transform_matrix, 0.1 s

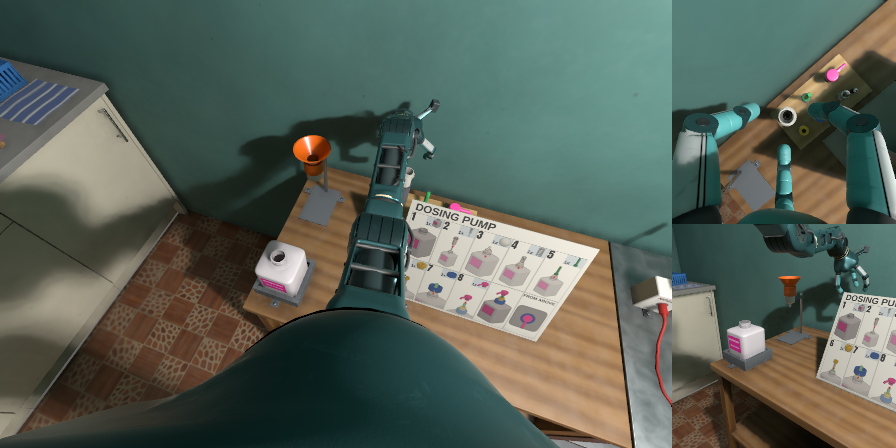R 759 -109 250, 34 -34 -88, -94 -18 -29, 65, tips 0 -41 152, 35 20 153, -35 20 153. Base. Head 8 58. Camera 99 10 893, 52 7 -85, 14 -99 0
matrix: 0.059 -0.940 0.336 0.759 -0.924 -0.179 -0.337 -0.109 0.377 -0.290 -0.879 0.250; gripper: 0.065; thumb: 0.000 -0.041 0.152; index: 0.035 0.020 0.153; middle: -0.035 0.020 0.153
base: 0.000 0.000 0.000
head: 0.141 1.014

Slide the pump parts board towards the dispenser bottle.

matrix: 0.035 -0.941 0.336 0.766 -0.924 -0.158 -0.348 -0.114 0.380 -0.298 -0.876 0.241; gripper: 0.066
